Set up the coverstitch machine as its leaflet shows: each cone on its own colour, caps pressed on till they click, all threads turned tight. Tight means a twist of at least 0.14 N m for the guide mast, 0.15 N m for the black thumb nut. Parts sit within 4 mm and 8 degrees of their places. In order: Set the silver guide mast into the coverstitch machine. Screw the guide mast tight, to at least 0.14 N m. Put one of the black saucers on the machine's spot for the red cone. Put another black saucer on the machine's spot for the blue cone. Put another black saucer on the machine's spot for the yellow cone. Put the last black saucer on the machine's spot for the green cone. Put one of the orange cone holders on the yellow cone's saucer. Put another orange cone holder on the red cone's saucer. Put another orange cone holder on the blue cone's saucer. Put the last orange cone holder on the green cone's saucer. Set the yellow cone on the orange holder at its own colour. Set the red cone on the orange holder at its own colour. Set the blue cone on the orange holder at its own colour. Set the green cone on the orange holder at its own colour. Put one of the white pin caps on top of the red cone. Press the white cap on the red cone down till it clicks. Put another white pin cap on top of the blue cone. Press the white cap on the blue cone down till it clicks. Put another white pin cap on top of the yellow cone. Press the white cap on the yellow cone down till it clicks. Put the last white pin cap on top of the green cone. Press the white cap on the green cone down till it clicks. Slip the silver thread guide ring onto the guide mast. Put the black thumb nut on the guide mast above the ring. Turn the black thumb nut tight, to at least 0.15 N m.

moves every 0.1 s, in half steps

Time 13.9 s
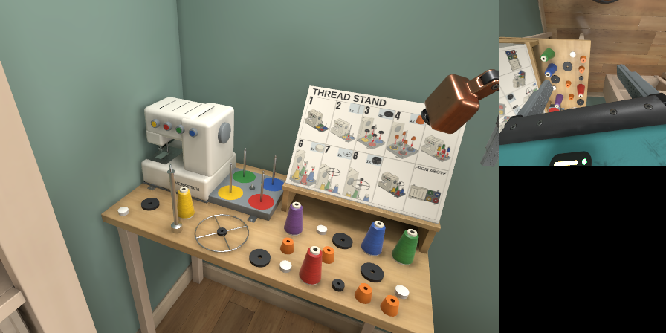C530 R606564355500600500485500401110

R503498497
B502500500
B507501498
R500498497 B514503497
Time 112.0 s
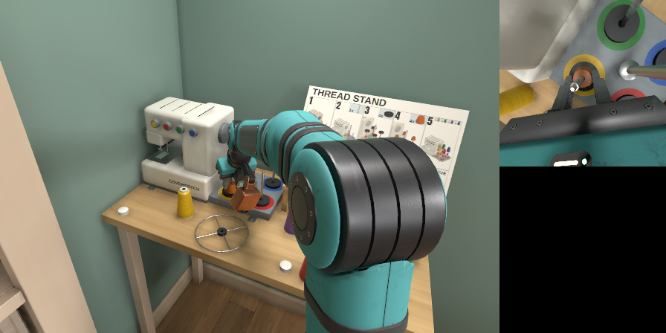C530 R491641460483592536591500542031

R502500499500500500510
hold
hold
hold
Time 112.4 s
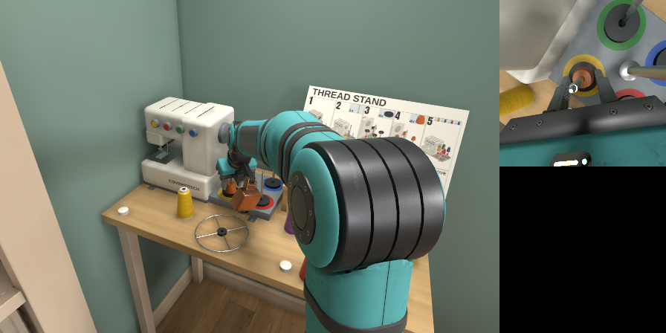C530 R491642460483592536591500542041

R500480497
R500456497
R508428488
R525406471
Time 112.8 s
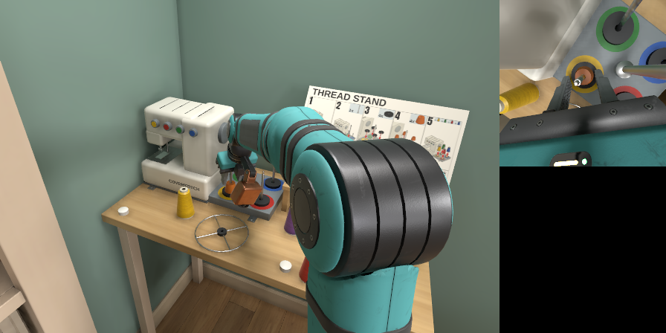C530 R491635459484592536591500542041

R546402449
R564412431
R577434415498502501504
R583456407497502500500
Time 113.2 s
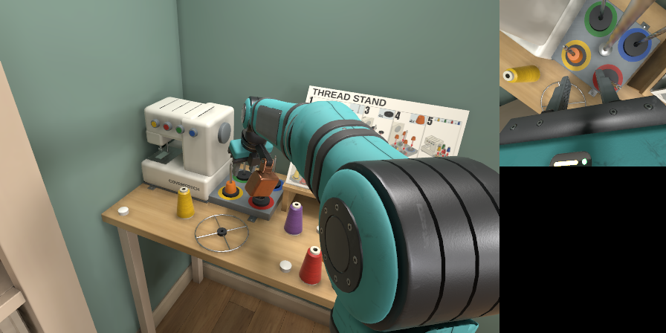C530 R502621448483592536591501541045

R588478403
R589496401
R591510400499502498500
R591516397
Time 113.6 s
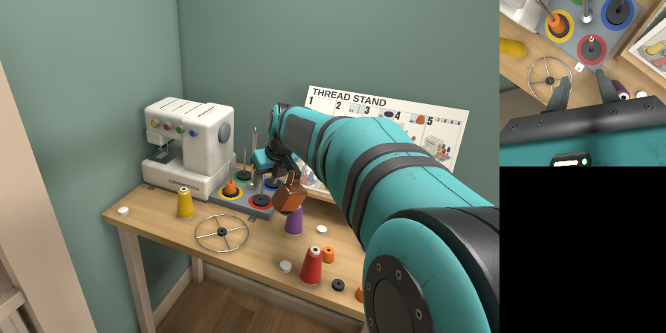C530 R517620431484592536591500541045

R591516397497502497500
R591516397496502498500
R592516399496502498500
R592518399496502498500
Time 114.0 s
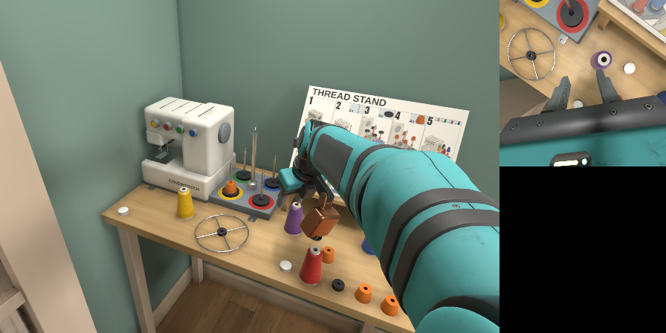C530 R533624414485593534592501540045

R592518399
R592516399497502497500
R592516399
R592516399497502497500
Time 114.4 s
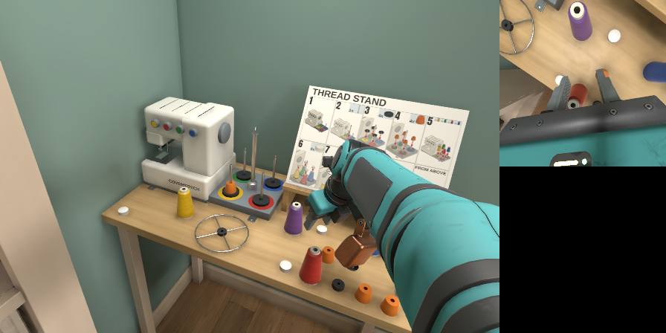C530 R549627397486593533592500539045

R591524400
R588538403
R585552405496502498500
R583558410
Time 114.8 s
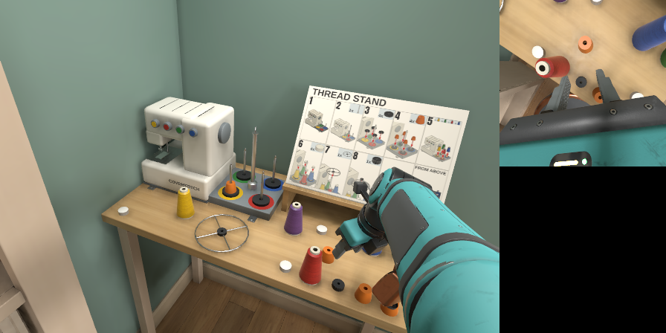C530 R563634381486594533592500539045

R575560419
R558560436
R540550457
R521530479
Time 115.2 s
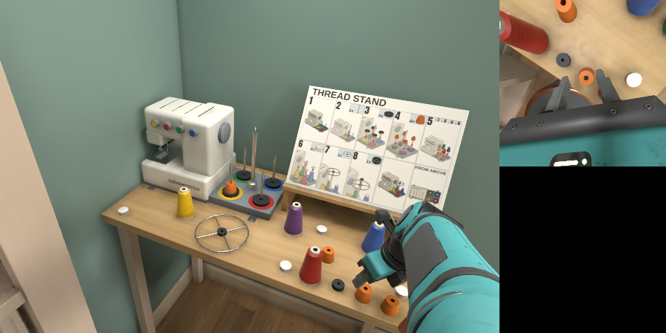C530 R573643370486594532592500538045

R509512492
hold
hold
hold
R503514500
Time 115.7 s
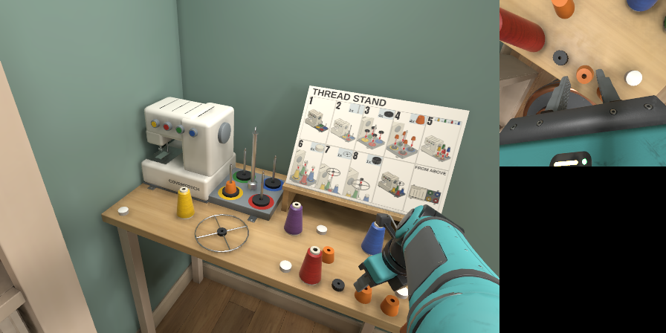C530 R573644370487594532592500538045

R503528500
R503536500
R503532500
R502520499
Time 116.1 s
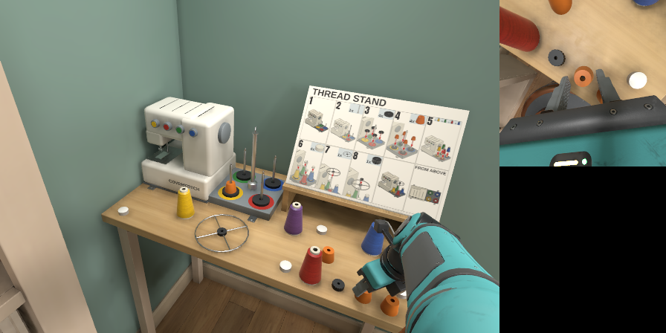C530 R574650370487594532592500538045

R500510497
hold
hold
R502498499500500500480
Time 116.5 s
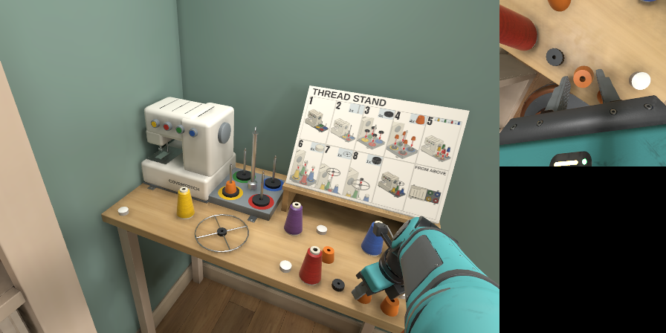C530 R573651370487594532592500538045

hold
hold
hold
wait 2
R500476500
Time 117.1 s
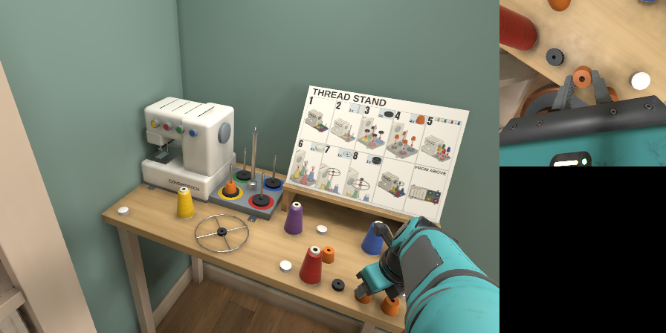C530 R574651370487594531592500538030

R497454505
R483428526
R464420550
R445420577500502500500
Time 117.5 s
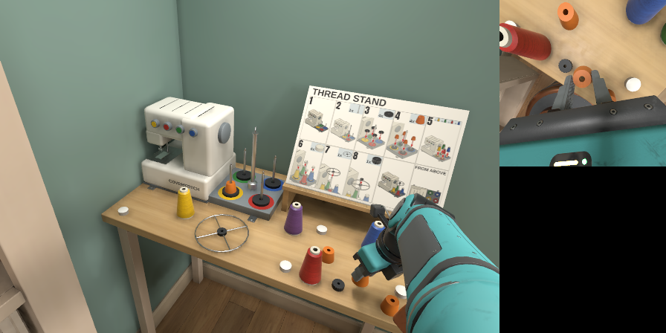C530 R570640375488594531593500538030

R432430593
R426438601501502502500
R425440602
R424440605501502502500
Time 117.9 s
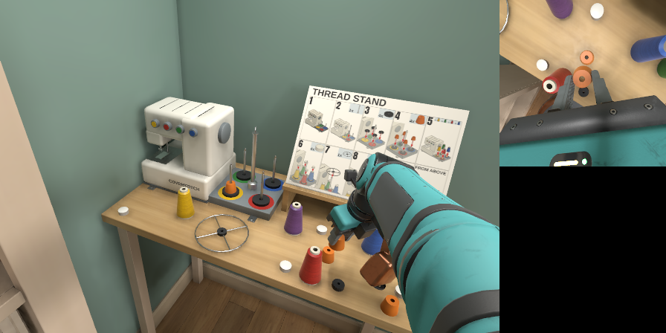C530 R557629392488594531593500537030

R424440605501502502500
R424442605501502502500
R425442602503504503500
R425440602
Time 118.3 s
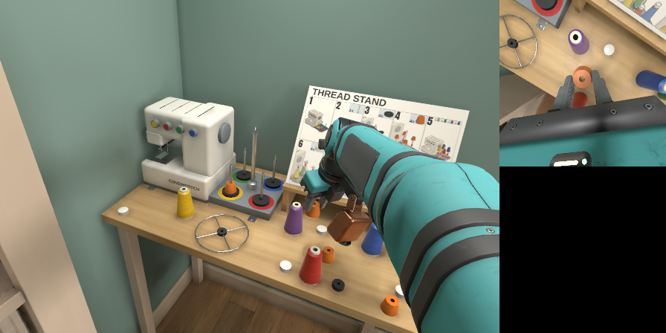C530 R544619410489594532594500535030

R425440602501504502500
R425440602
R425440602501502502500
R425440602501502502500
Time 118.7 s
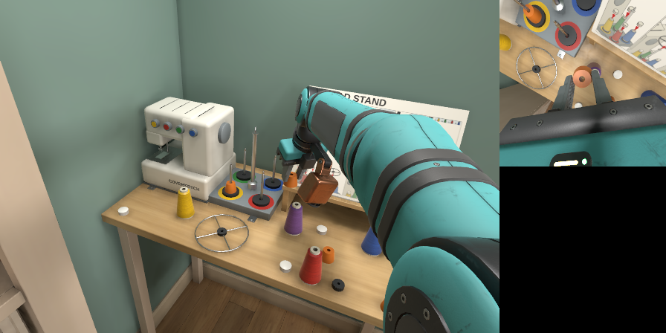C530 R531609428489594531594500533030

R425446602
R426474601501502502500
R431506594
R448542571
